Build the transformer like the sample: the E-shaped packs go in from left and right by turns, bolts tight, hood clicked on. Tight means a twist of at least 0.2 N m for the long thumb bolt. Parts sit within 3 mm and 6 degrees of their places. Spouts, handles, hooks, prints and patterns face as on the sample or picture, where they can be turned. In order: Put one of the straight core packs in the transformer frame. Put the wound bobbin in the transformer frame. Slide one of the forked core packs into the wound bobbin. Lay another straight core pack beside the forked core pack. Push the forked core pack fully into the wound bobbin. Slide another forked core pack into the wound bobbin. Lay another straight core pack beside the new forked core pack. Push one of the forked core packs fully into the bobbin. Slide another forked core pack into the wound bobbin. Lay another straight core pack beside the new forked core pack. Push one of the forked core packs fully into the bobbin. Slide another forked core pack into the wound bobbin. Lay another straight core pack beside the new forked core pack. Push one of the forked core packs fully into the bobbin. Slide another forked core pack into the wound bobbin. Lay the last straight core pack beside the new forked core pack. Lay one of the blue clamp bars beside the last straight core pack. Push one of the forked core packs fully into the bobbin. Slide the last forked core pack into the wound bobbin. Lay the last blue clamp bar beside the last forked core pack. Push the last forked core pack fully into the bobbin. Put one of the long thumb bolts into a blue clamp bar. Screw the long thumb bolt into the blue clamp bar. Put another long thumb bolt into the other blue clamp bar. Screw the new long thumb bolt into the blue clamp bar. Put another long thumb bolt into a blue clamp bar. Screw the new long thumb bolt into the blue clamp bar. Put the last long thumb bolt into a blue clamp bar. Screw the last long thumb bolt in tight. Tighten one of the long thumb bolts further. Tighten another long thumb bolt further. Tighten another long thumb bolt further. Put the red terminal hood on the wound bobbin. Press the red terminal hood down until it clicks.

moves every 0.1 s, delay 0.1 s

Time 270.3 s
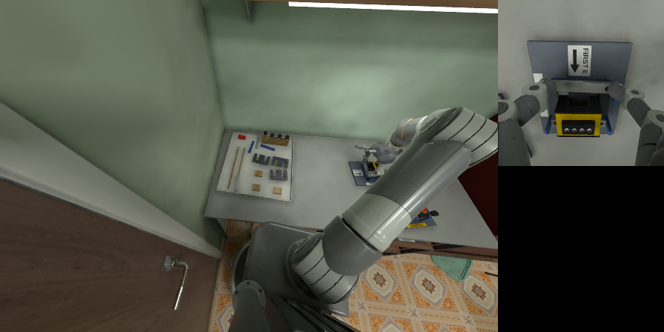C558 R661692370499600500507500600067t500456677i530628654m500546679r470626655e606567310

R500500501500499500500
R501500501500497500500
R501500501500497500500
R500500500
R500500499500499500500
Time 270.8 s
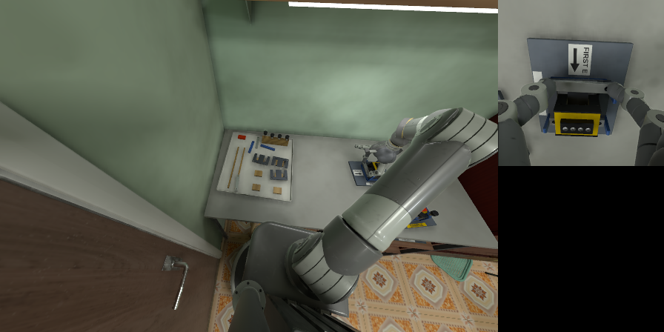C558 R661692370499600500504500600067t500455677i530628654m500545679r470626655e606568310

hold
hold
Rt500485500m500510500
Rt500483500
hold
Rt500483499m500506500
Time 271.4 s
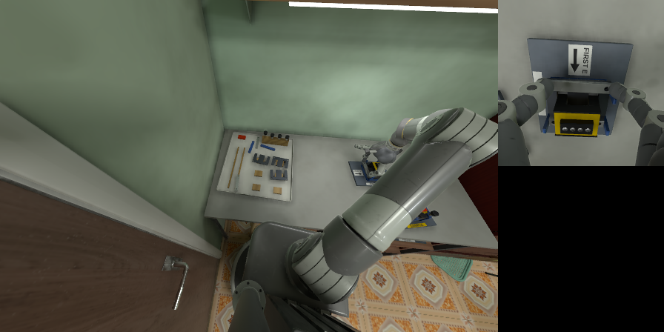C558 R661692370499600500503500600079t500449677i530628654m500550679r470626655e606567309

Rt500486498m500501500
Rt500491498m500499500
Rt500504500
Rt500511500
Rt500512500m500500499
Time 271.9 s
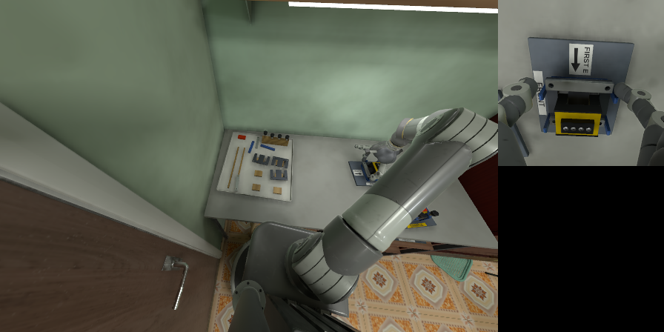C558 R661692370499600500503500600099t500432676i530628654m500554679r470626655e606567309

hold
Rt500511500
Rt500513500
Rt500501500i500497503m500496500r500498502
R498497500t500504500m500495500
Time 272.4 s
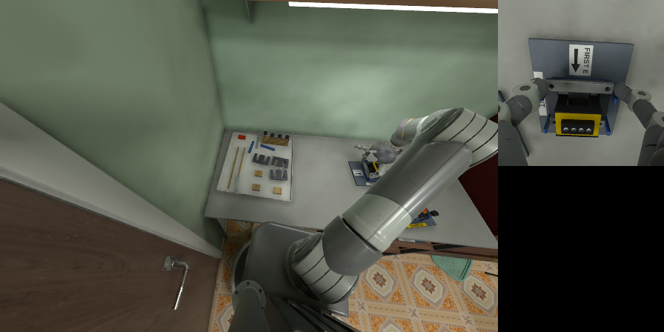C558 R661692370499600500503500600084t500447676i530628654m500554678r470626655e606567309

R494495500501500500500t500503500m500495500
R488499499502501500500m500495500
R485505499502502500500t500503500i500499501m500494500
R491513500t500511499i500496503m500481498r500495504
R499518500t500504500i500499501m500494500r500500501
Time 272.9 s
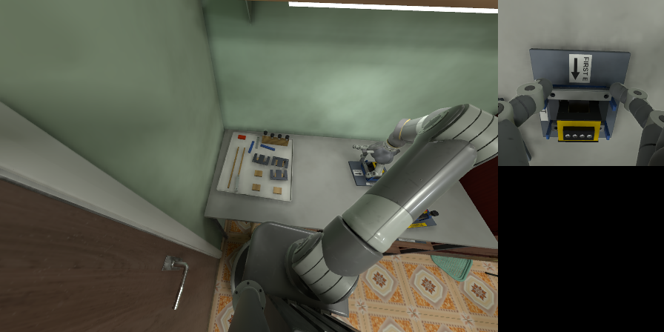C558 R657692370500600502505498600073t500451676i530625657m500547678r470624657e605564308

R504514499t500499500i500501499m500503500r500501499
R506505500m500509501
R506500500
R506500499
R506500499i500502498
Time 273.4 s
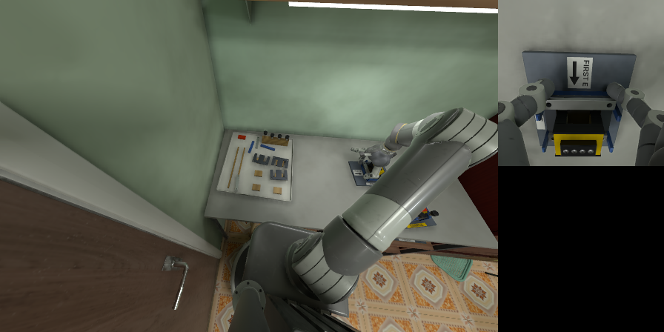C558 R658697370499600502505498600069t500453676i530623658m500545678r470624657e607568309

R505500500m500501500
Rt500499500
hold
hold
R501500500
hold
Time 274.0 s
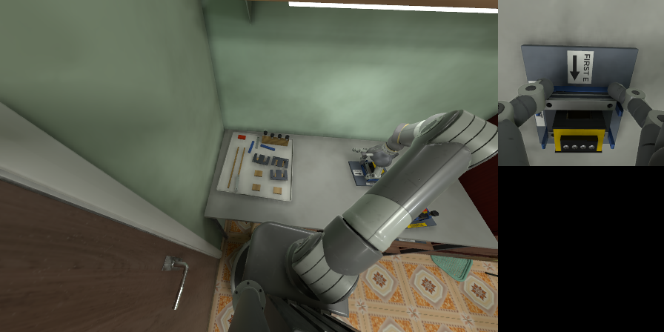C558 R660697369499600502505498600071t500452676i530623659m500546678r470625657e607569309

hold
hold
R496493500t500508500i500502498m500492500
R493486500t500512500m500488500
R491479501500502500500t500512500m500488500
R490477501500504500500t500512500m500488500
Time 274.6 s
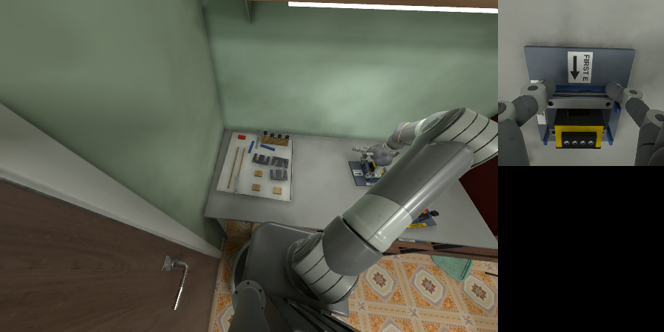C558 R659694369500600502505498600060t500457676i530622659m500540678r470625657e606566309

R480485503499509500500t500512500m500488500
R466494506499515500500t500512500m500488500
R451499509499522500500m500493500
R441500510500527500500t500514496i500501499m500480493r500497503
R437500511500529500500t500503500i500503498m500497500r500500501
